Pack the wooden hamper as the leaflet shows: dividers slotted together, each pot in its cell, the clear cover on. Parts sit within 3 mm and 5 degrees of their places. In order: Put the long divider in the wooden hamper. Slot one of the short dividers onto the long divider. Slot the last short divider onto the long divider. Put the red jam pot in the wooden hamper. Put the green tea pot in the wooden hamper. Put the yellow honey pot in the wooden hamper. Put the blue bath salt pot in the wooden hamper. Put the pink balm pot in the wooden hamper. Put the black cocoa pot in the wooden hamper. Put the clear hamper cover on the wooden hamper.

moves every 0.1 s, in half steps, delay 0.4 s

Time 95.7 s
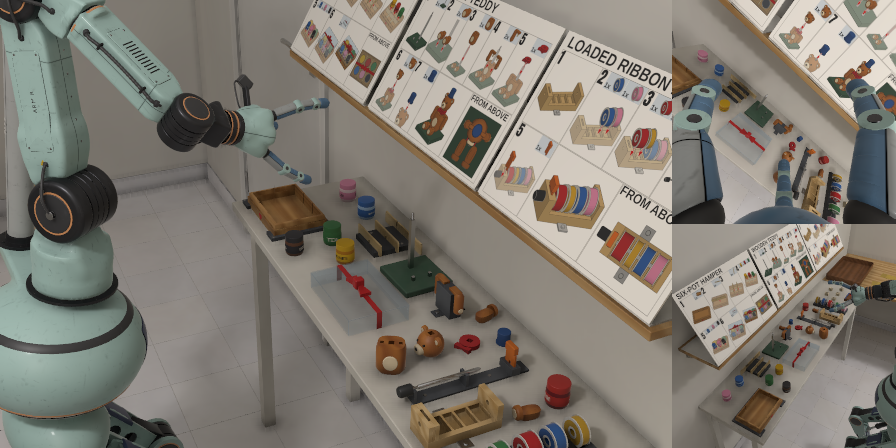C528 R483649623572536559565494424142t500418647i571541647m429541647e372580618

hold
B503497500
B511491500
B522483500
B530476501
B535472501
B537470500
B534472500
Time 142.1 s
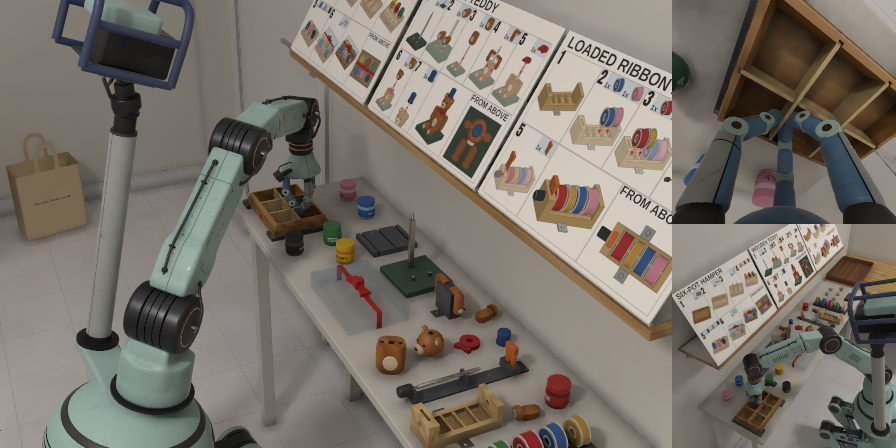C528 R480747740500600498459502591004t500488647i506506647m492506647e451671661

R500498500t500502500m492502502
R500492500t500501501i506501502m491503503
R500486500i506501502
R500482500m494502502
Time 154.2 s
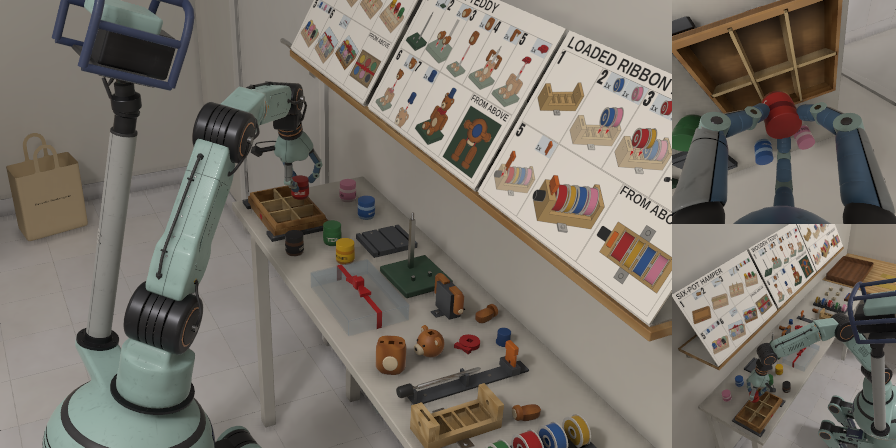C528 R478731745511596526536472589037t500473647i521513646m476514647e446657647

R500502500
R499512498
R499524498500500497500
R499532498
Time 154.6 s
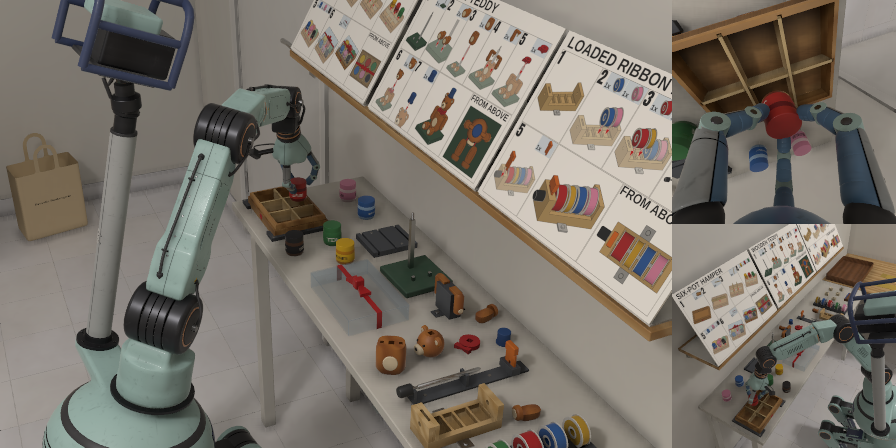C528 R477733747510596527535471589037t500473647i521513646m476514647e446658648

R499534498i484491493m518489492
R500528500
R500522500
hold
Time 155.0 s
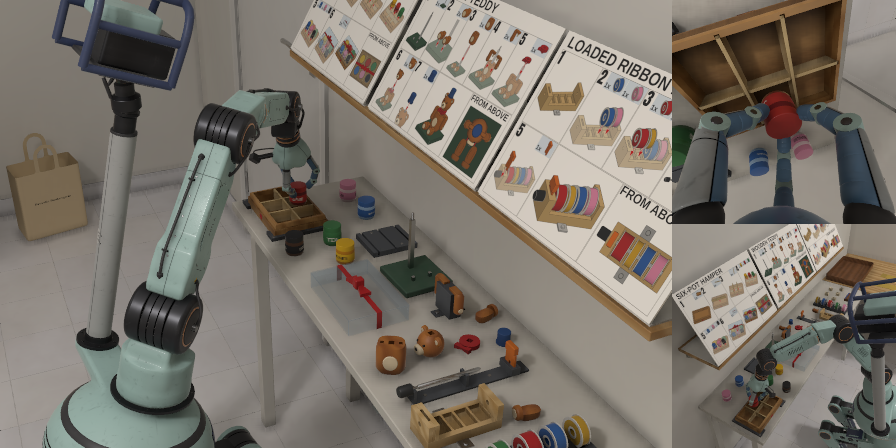C528 R477737746511596527534471589037t500473647i521513646m476514647e446658648

R500502500
hold
hold
R500500500t500507498i492495497m509494497
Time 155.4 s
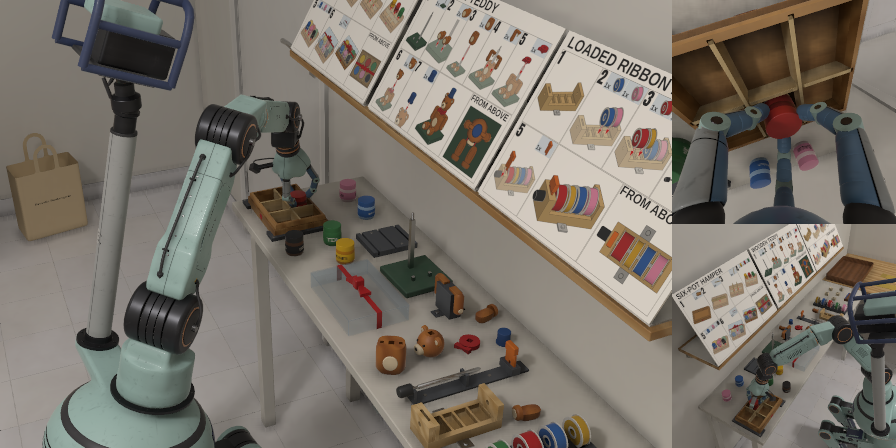C528 R477742746511596527534471589037t500473647i522512646m477514647e446659649

Rt500499500i499500500m501500500
Rt500498500i502501500m498501500
Rt500497500i503502500m497502500
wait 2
Ri502501500
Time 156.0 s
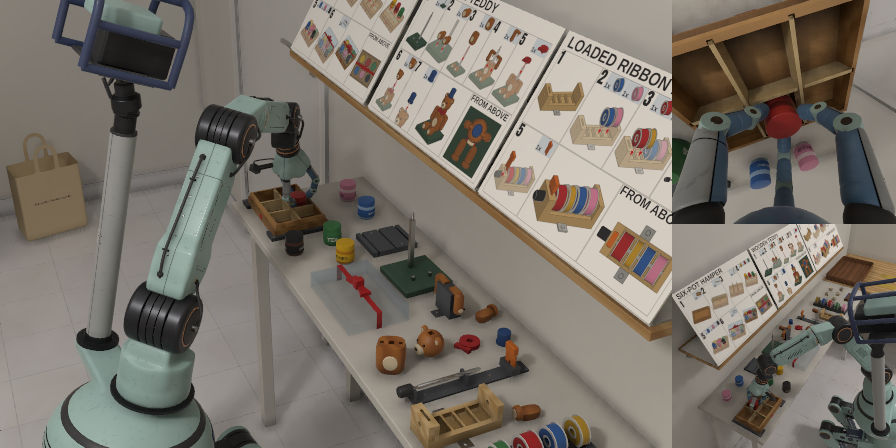C528 R477742746512596527534471589039t500471647i523513647m476514647e446659649

Ri501501500
R499492498
R498478497
R498462491
R502454486502502499500
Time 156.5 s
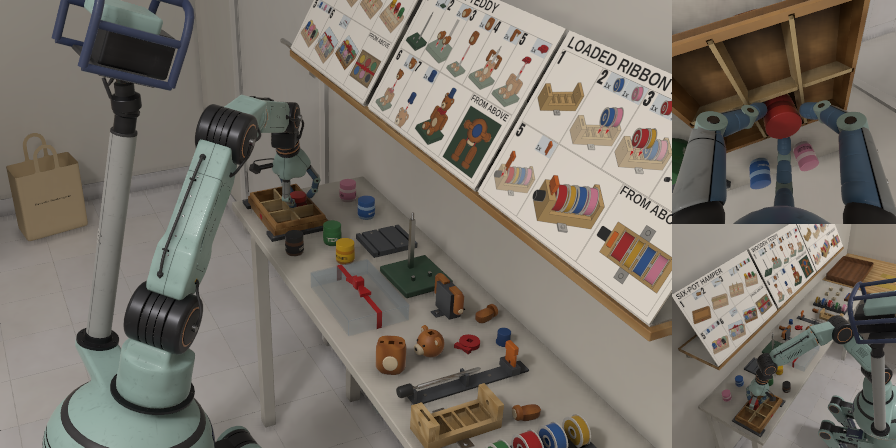C528 R477742746511596527534471589045t500469647i526515646m473516647e446659649

R512456469502506499500i501500500
R523466448503510500500
R535478429504512499500
R544486415504516499500
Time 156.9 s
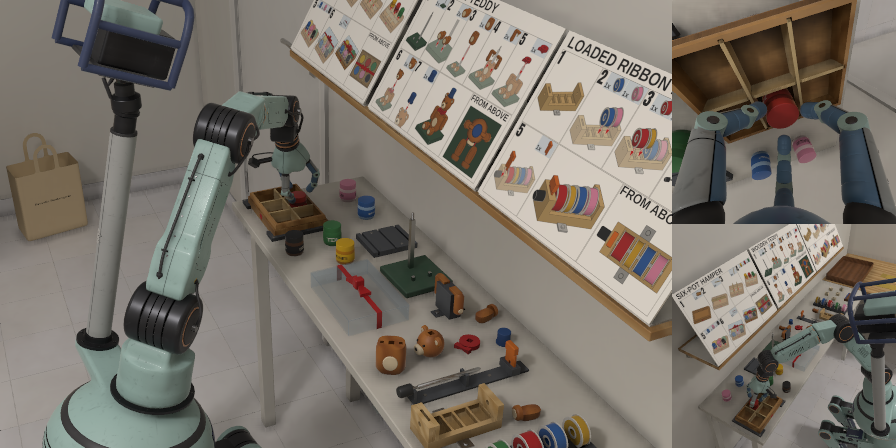C528 R477735745512595528535470589046t500469647i526515646m473516647e446657646

R546492411503518500500
R549496409502518499500
R546502414500518497500
R539510429502516499500
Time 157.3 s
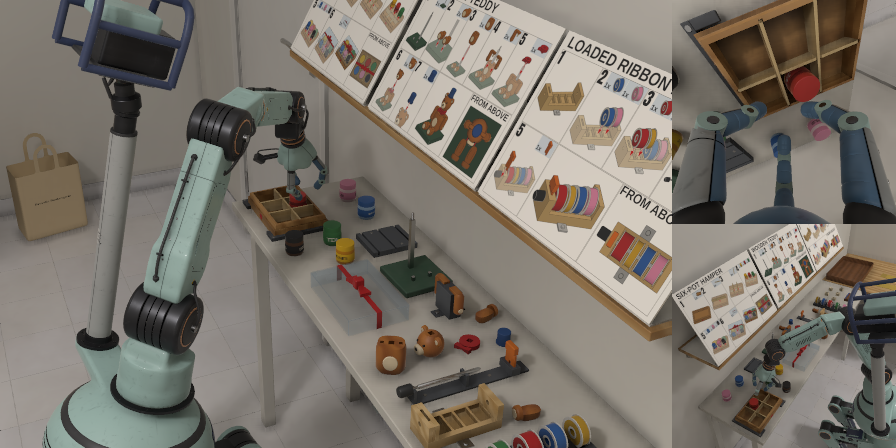C528 R483730733515594529541467585046t500469647i527515647m473516647e445651637

R529518451502510499500
R520524473499506498500
R510520487499504498500
R503510498
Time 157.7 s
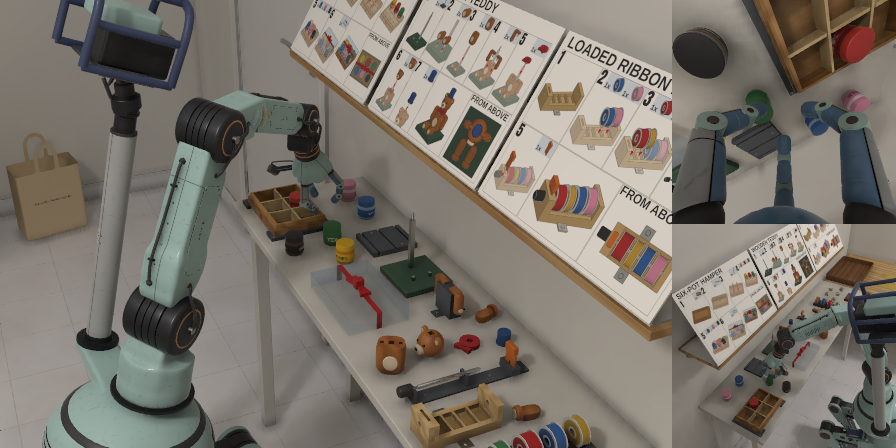C528 R493730713519594529552465578046t500469647i527515647m473516647e443646623

hold
hold
R500500500
R501506502t500497499i503502500m498501499
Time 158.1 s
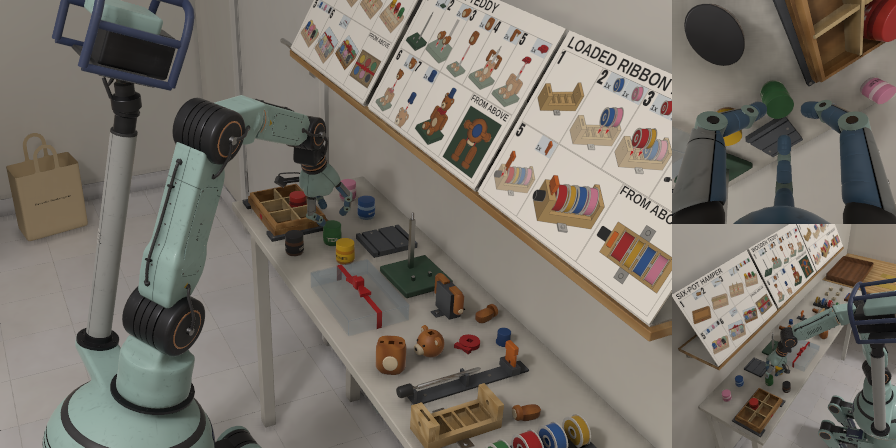C528 R497734708521593529555464575046t500469647i527515647m473516647e442645620

R505518504498500501500
R508530504497500502500t500498500m498501500
R509536506497500502500
R506536505497500502500
R504528505
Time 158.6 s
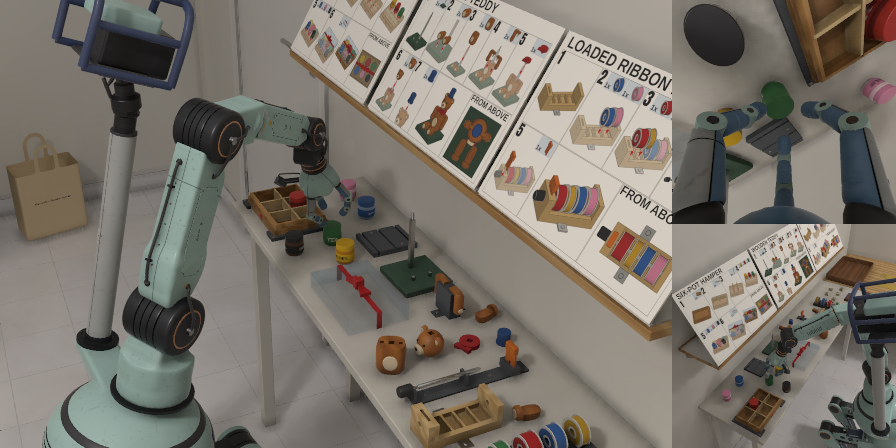C528 R497734708521593529555464575047t500468647i527515647m473516647e442645620

R502518503
hold
hold
hold
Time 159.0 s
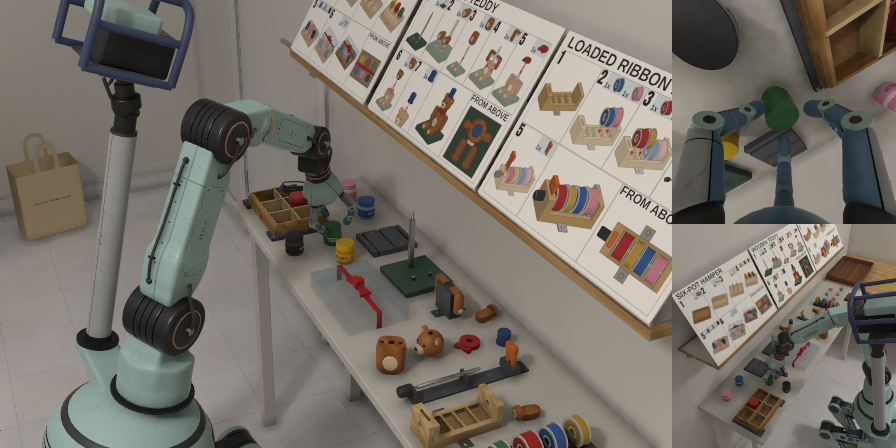C528 R499742709519595526556467576052t500466647i530517647m471517647e446648626

Rt500505500i496498500m505497500
hold
Rt500505500i496498500m505497500
Rt500505500i496498500m505497500
Rt500505500i496498500m505497500
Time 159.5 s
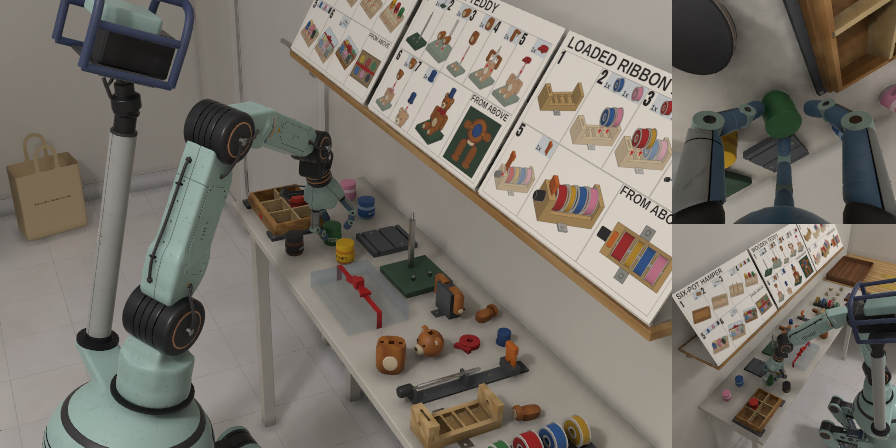C528 R499744710519595526556467576050t500467647i529517647m472517647e446648626

Rt500500499i496498500m501499500
Rt500504498i496497498m505496497
Rt500509496i490494495m512493494
Rt500513496i486492494m516491493
Rt500511497i489494496m512493495
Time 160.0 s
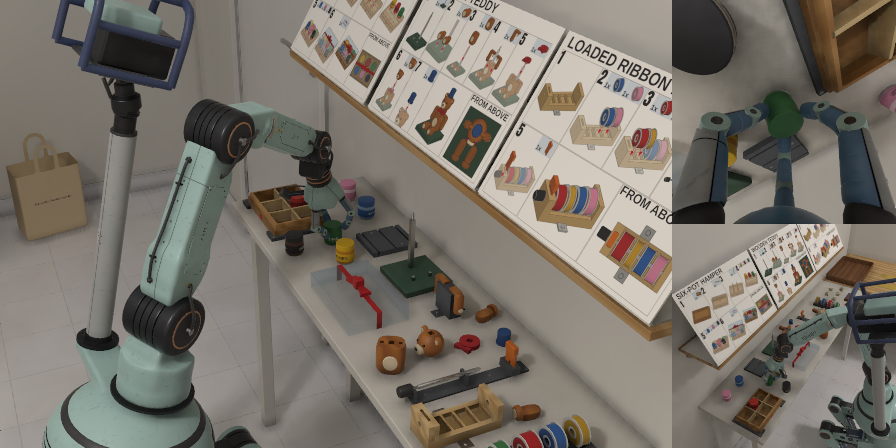C528 R499744709519595526556467576040t500473647i525514647m476514648e446648626

R498490501t500510497
R498474504500498500500
R491458514500494500500
R480446530498490501500
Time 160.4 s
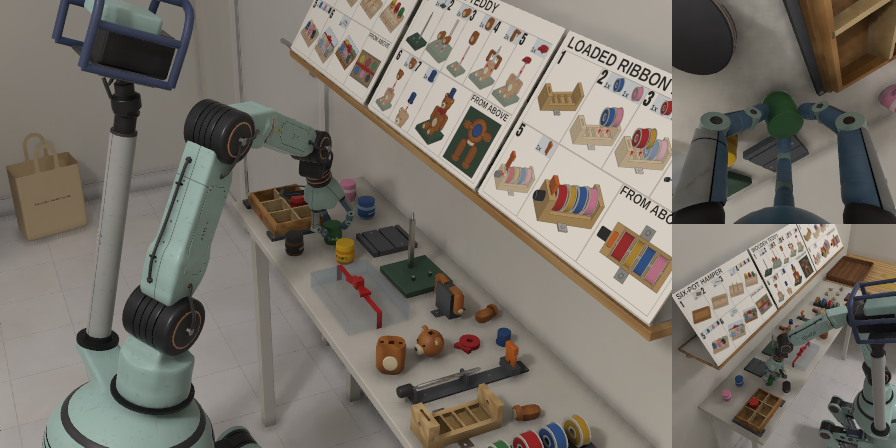C528 R499744710519595526556467576038t500473646i524513646m478514646e446648626

R469440548498484501500
R458438564498480501500
R452446570498478501500
R458470564498478501500t500510496i487494495m512492495
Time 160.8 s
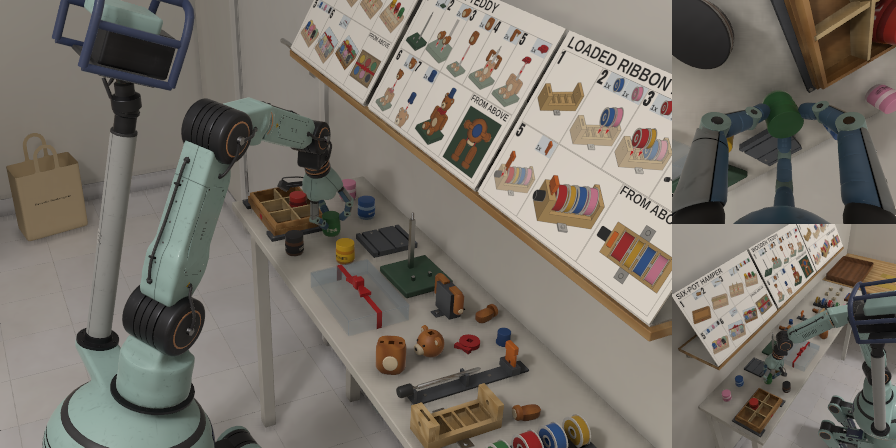C528 R497737712518595527553468578038t500473647i524513646m478514646e445647625

R468498551498482501500t500512496i486493495m514491494
R478528534500488503500t500513495i484492493m515490493
R486540521501492502500t500509497i489494496m511492496
R495538506
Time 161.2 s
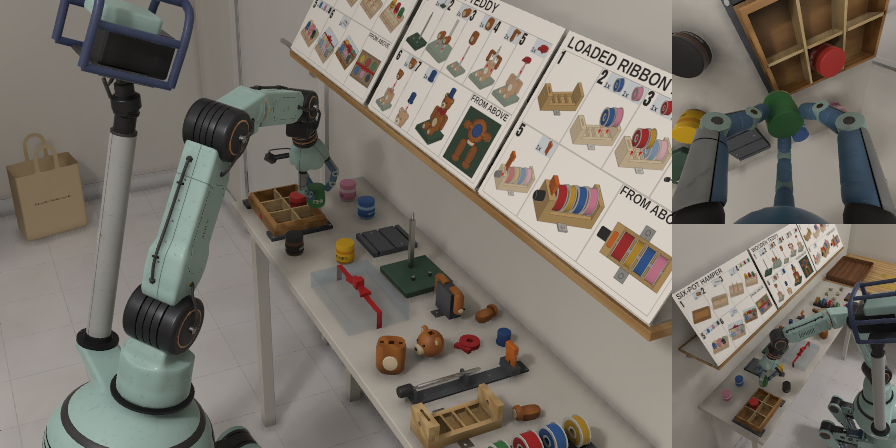C528 R487725727513595528539470587038t500473647i524513646m478514646e445649632

R498526501m512492495
R500512500
hold
hold
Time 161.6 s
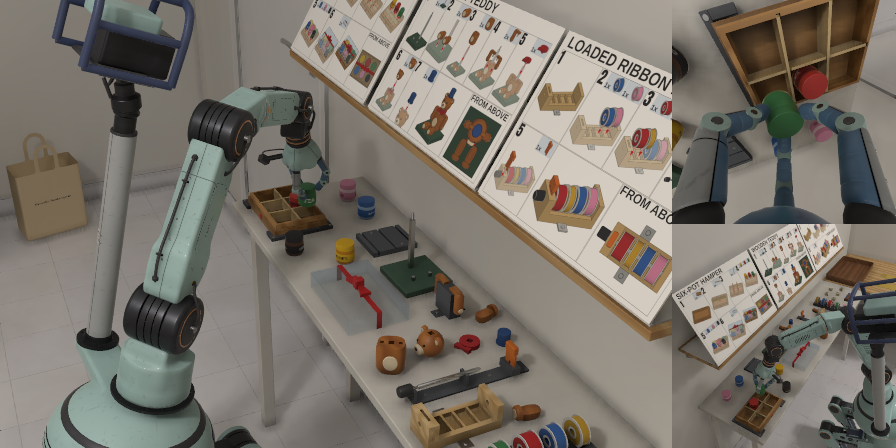C528 R483731732511595528534470589038t500474646i524514646m477513647e446651636

hold
R502512499
R500524497503500500500
R499532498
R499536498
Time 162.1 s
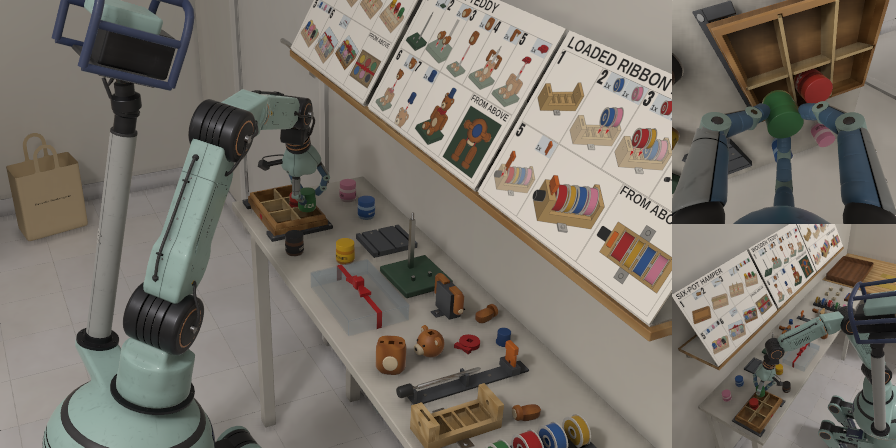C528 R483733732511595528534470589038t500473647i524514646m477513647e446652637

R500532500
R500522500
hold
R500504500
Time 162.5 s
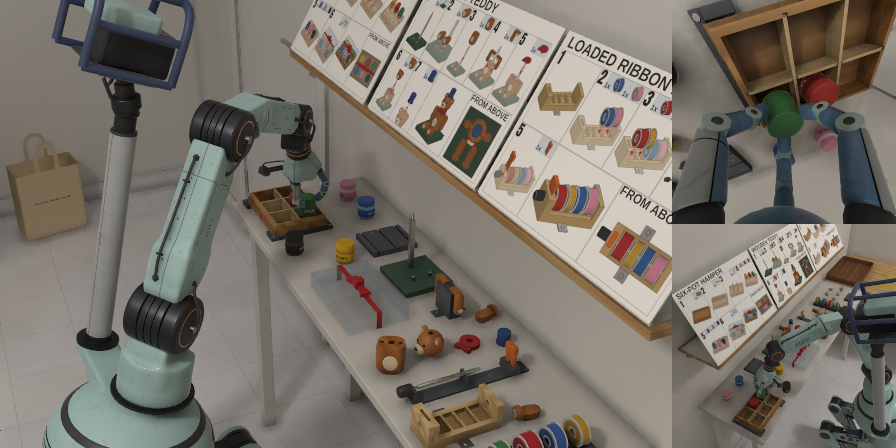C528 R483738732510595529534469589038t500473647i524514646m477513647e447652637

hold
R500502500t500510496i488493495
R500500500t500512496i486492495m514491494
hold
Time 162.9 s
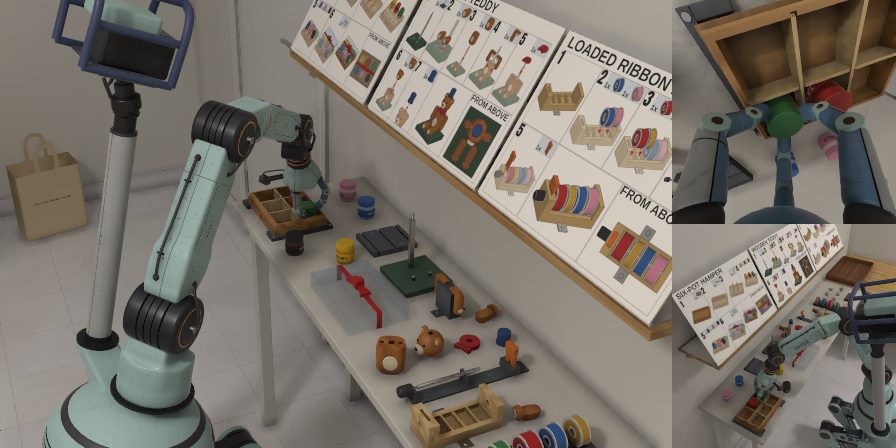C528 R483743732510595529534469589038t500473647i524514646m477513647e447653638

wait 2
Rt500510496i488493495m512492495
Rt500504498i495497498m505497498
Rt500499500i501500500m499500500
Rt500497500i502501500m498501500
Rt500497500i503502500m497502500
Rm498501500
R500500500t500498500i501501500
R499488498
R498472494t500497501
R502458486500502500500
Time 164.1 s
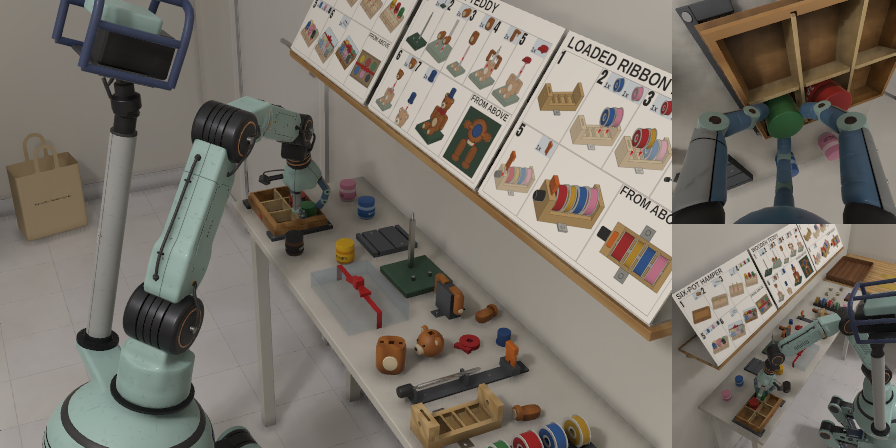C528 R484743732510595529534469589042t500471646i526515647m475515647e447653638

R507454475499506498500t500499500m499500500
R517460452499512498500
R532472429500520497500
R542484412500526497500
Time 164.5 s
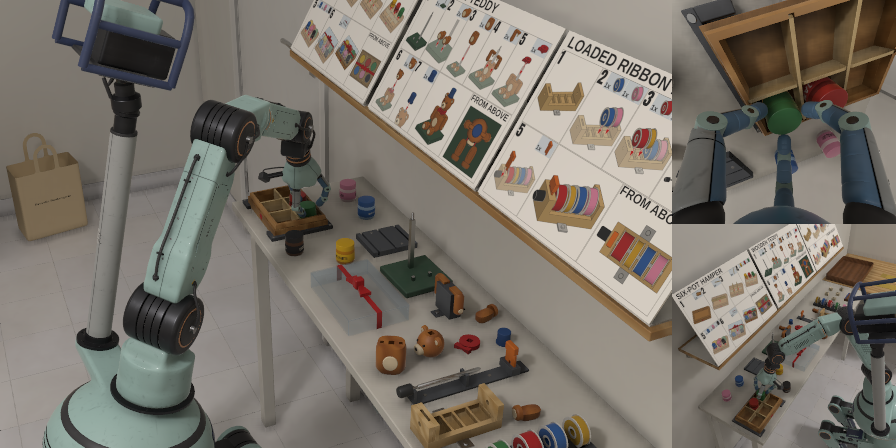C528 R483740731510595529534469589045t500470646i527516647m474515647e447652637

R544490405500528497500
R546494401500528500500
R546496401502528499500
R543502411502526499500
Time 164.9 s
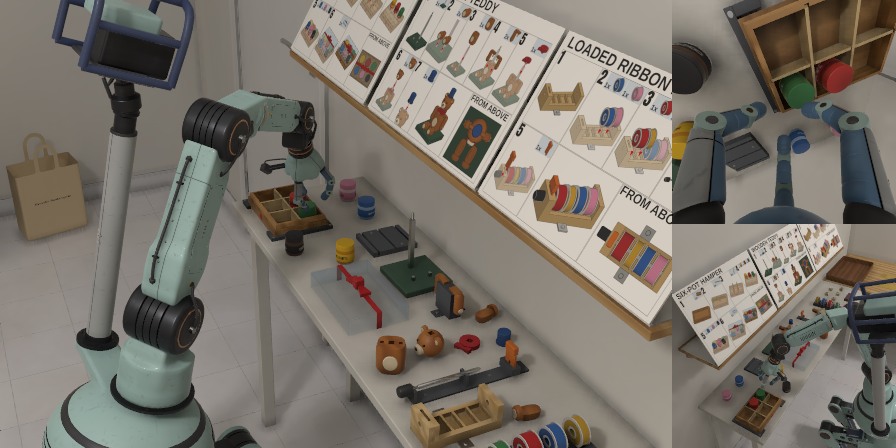C528 R487731721514595528542468585046t500469647i527516647m473515647e444647627

R539508421502522499500
R529518446500516497500
R517524470500510497500
R509518488
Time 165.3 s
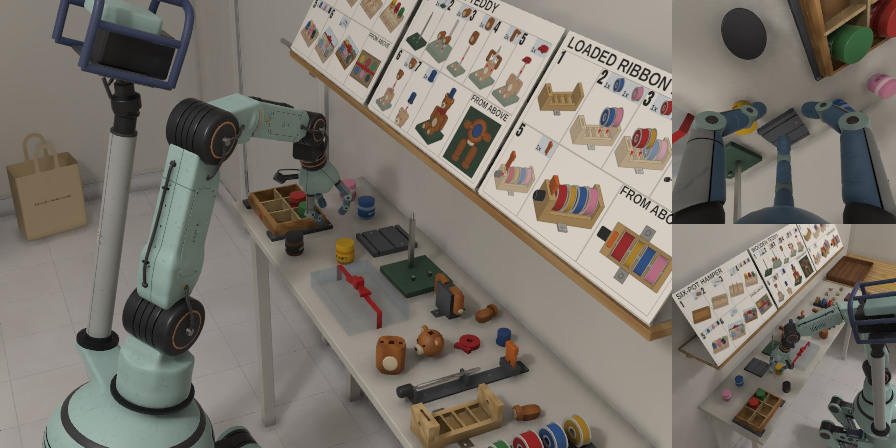C528 R498730699521594526559466574046t500469646i527516647m473515647e439643614

hold
hold
R500500500
Rt500497500i502501500m498502500
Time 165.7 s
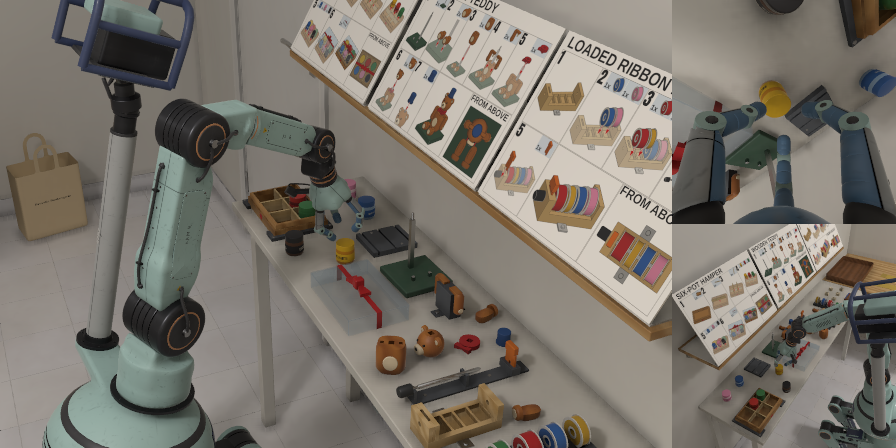C528 R504733687525593525567464565046t500469647i527516647m473515647e436642610

R501510502
R502522503498500501500t500498500i502501500m498501500
R506532505497500502500
R506536505497500502500
R505534504
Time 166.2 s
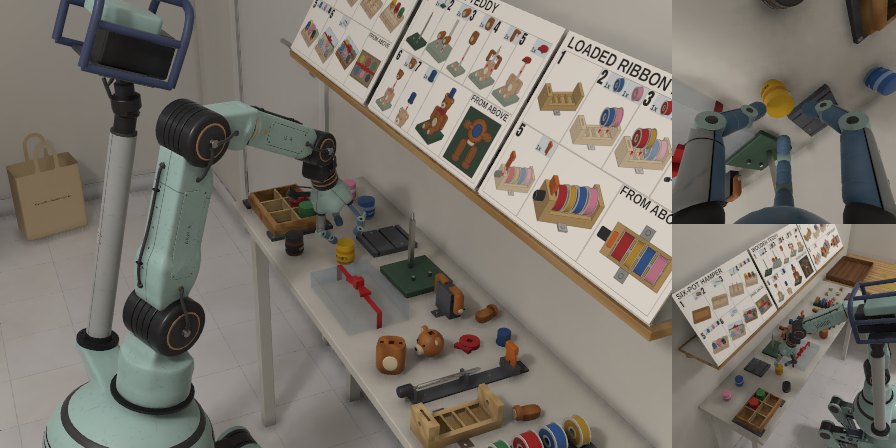C528 R505734687526593525567464565047t500468647i527516647m473516647e437642610

R502526503500502503500
R501514502
R501504502500500500500
R500500500
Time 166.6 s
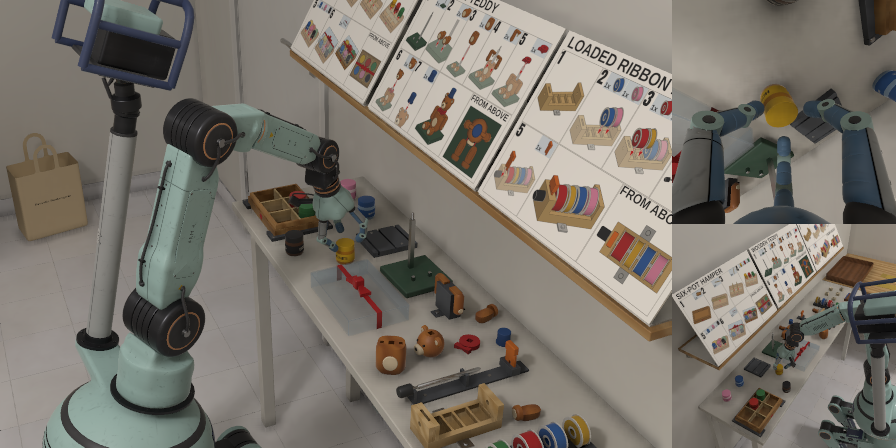C528 R506740688524594523567467566051t500466647i529517647m471517647e440643614

hold
Rt500503500i497498500m504498500
Rt500505500i496497500m505497500
Rt500505500i496497500m505497500
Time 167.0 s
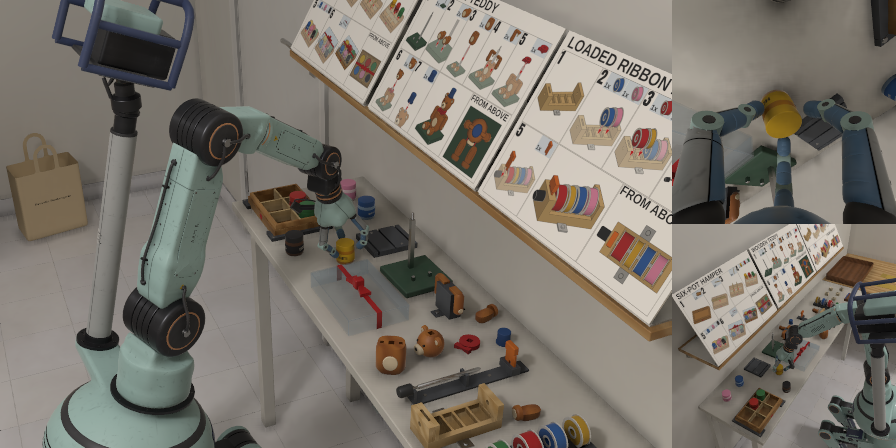C528 R506744688523595523568467565051t500466647i529517647m471517647e441644616

Rt500505500i496498500m505497500
Rt500499500i495498500m505497500
Rt500499500i495498500m501500500
Rt500503499i497499499m504498498
Rt500509497i491495496m510494495
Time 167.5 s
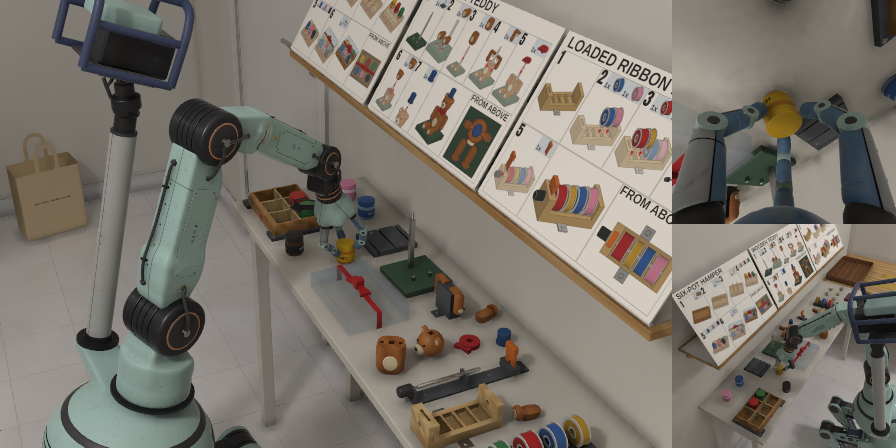C528 R506744688523595523568467566042t500470647i525514647m475514647e441644616

R500500500t500510497i490494495m512493495
R498490504t500510497i489494495m512493495
R496476511500498500500i489494495m513493495
R487468527498494501500
R479468546500492503500t500510497i488493495m514493495
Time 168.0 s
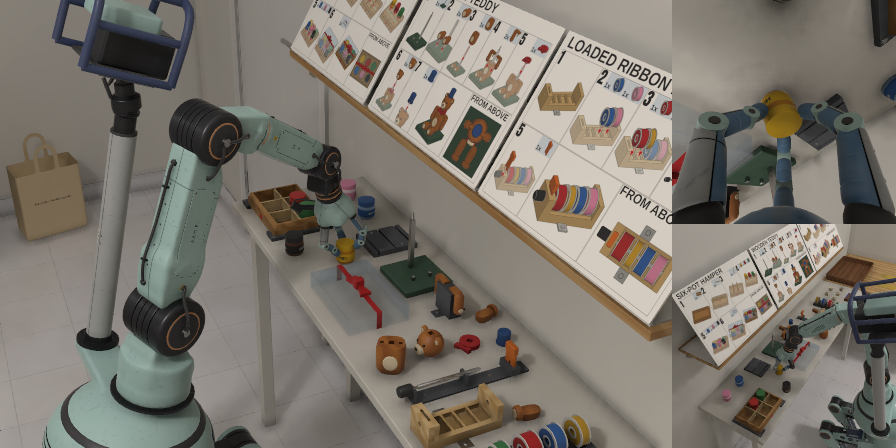C528 R506744688523595523568467566038t500471646i523513647m477513647e441644616

R471468564500490503500t500512496i486493494m515492494
R463464577501486502500t500513495i485492493m517491492
R460464584501484502500t500514495i484491493m517490492
R460464587501484502500
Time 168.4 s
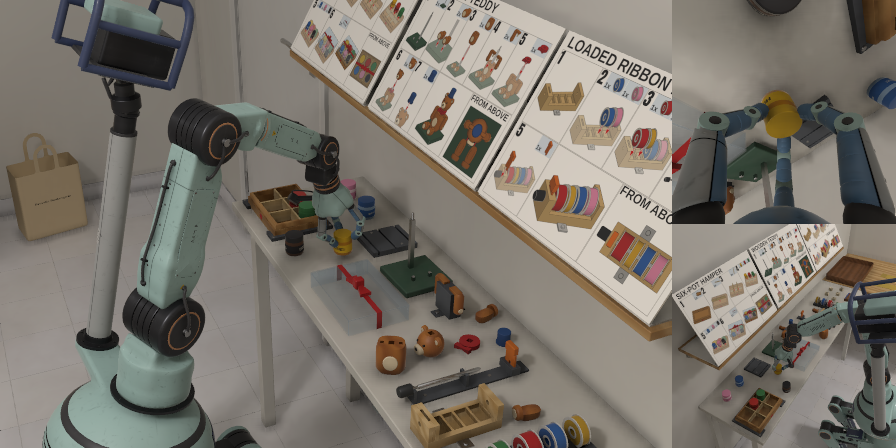C528 R504739692522595523567468568038t500472646i523513646m477513646e441644616

R460470587503486500500
R457474587503486500500
R457478589503484500500
R458486591503484500500
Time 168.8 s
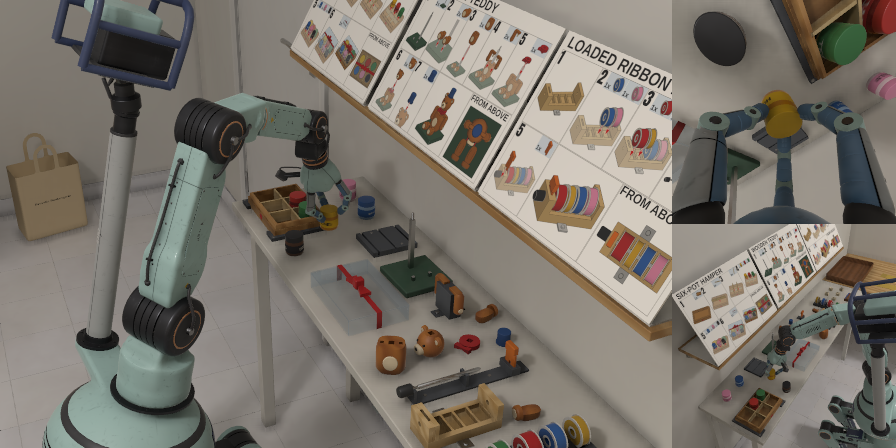C528 R495730712518595525558469575037t500472646i523513646m478513646e443646623

R456490592501484502500
R456494592501484502500
R456500592500484500500
R458506588500486500500
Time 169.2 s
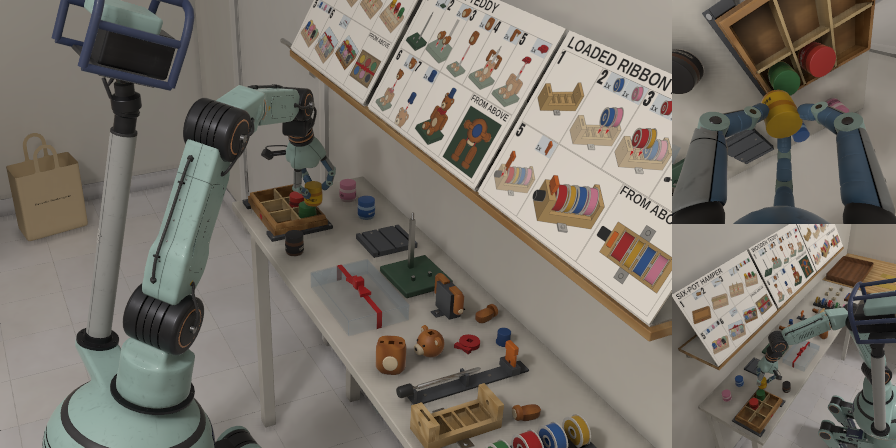C528 R485725732515595528550468581037t500472646i523513646m478513646e445651635

R464518576500486500500
R474530559497488500500
R485534536497492500500
R494532515500496500500
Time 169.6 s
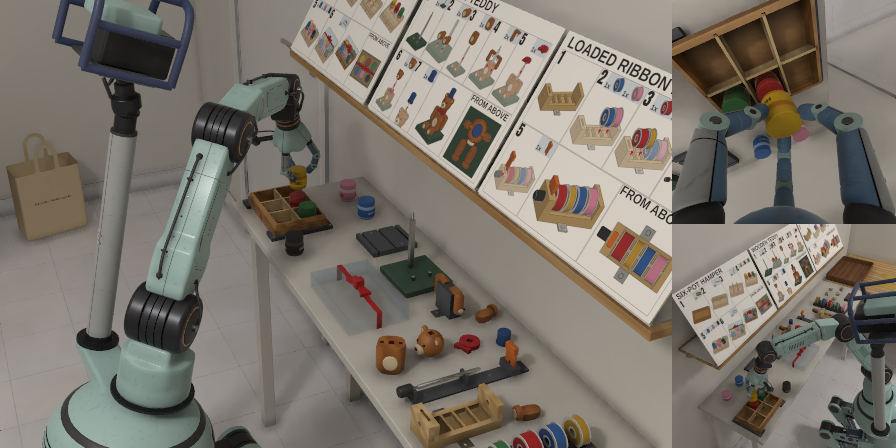C528 R477725749512595528541469586037t500472646i523513646m478513646e445657647

R498520504
hold
Ri484492493m517491492
hold
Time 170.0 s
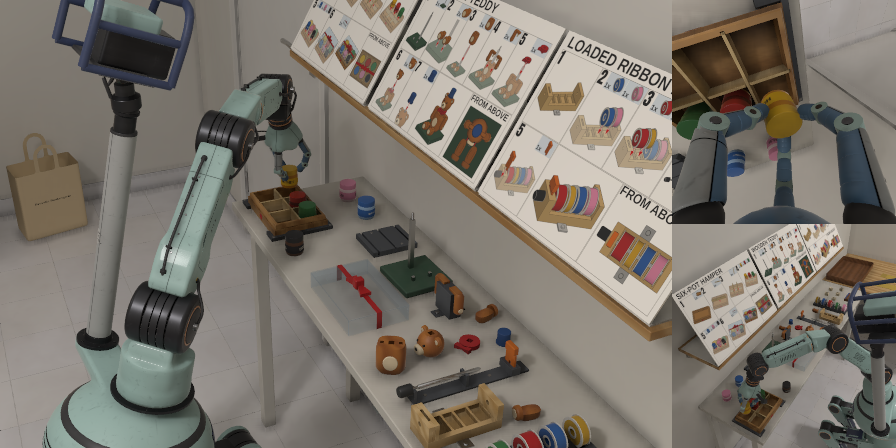C528 R472731761510596527535471589037t500472646i523513646m478513646e444666659

R502500499
R500510497502500499500
R499520496
R498530497502500499500
R499536498
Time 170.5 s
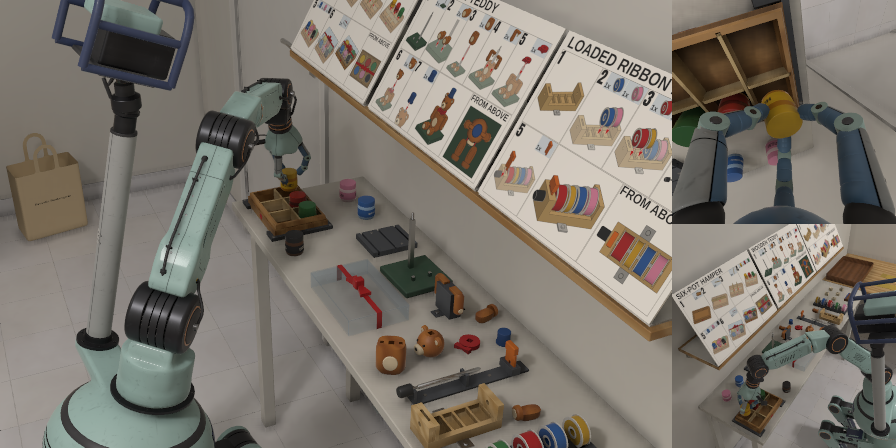C528 R471733761510596528535471589037t500473646i523513646m478514646e444666660

R500530500
R500522500
R500512500
hold
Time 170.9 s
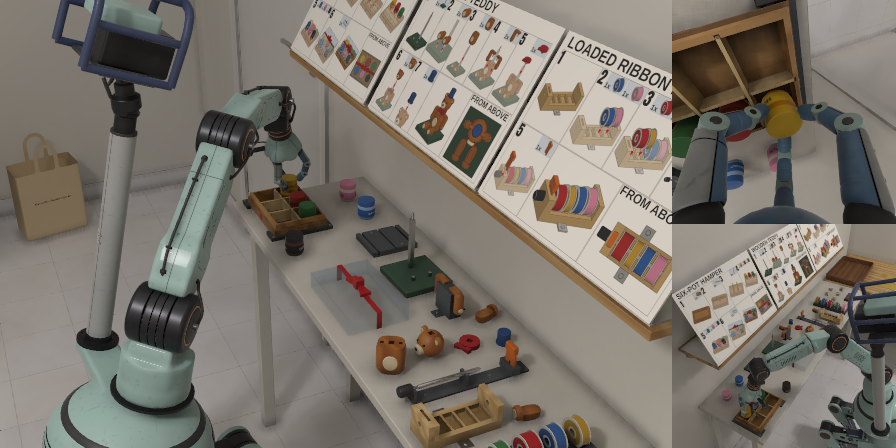C528 R471738760510595529534470589037t500473646i523513646m478514646e445666659

hold
R500500500t500512496i486493495m515492494
Rt500505498i494497498m506496498
Rt500499500i501500500m499500500
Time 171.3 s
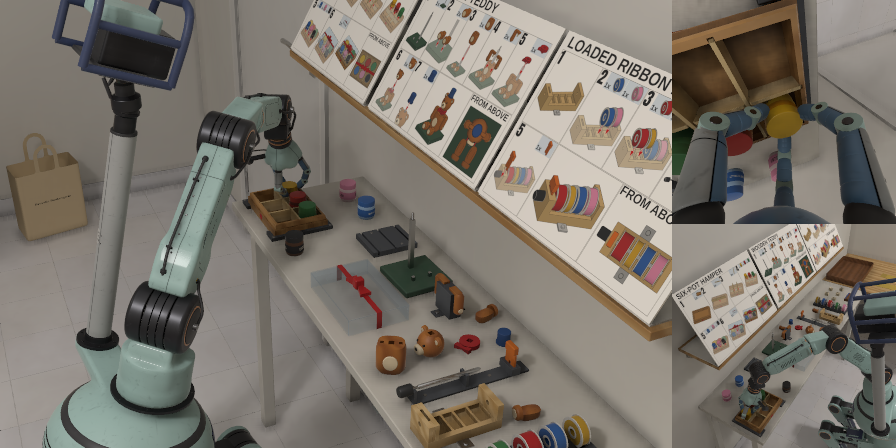C528 R471742760510595529534470589037t500473646i523513646m478514646e445666659

Rt500497500i502501500m498501500
Rt500497500i502501500m498501500
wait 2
R499488498
R499472496
